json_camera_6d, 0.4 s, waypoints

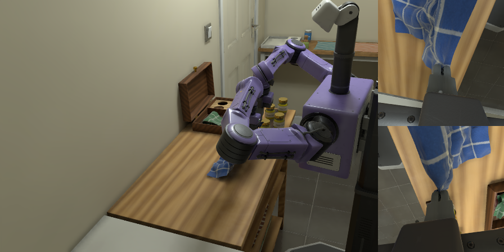R 290 -30 1531, 4 83 56, -91 -20 36, 2. L 196 68 1348, -6 93 35, 91 20 -36, 2. Base. Camera 1642, -7 -89 -45
{"right": {"position": [0.290, -0.030, 1.531], "rotation": [-0.405, 0.523, -0.750, -0.914, -0.198, 0.355], "gripper": 0.002}, "left": {"position": [0.196, 0.068, 1.348], "rotation": [0.402, -0.302, 0.864, 0.913, 0.195, -0.357], "gripper": 0.002}, "base": [0.000, 0.000, 0.000]}

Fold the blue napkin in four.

{"right": {"position": [0.292, -0.029, 1.533], "rotation": [-0.405, 0.528, -0.746, -0.913, -0.195, 0.358], "gripper": 0.000}, "left": {"position": [0.199, 0.071, 1.347], "rotation": [0.405, -0.293, 0.866, 0.912, 0.194, -0.361], "gripper": 0.000}, "base": [0.000, 0.000, 0.000]}
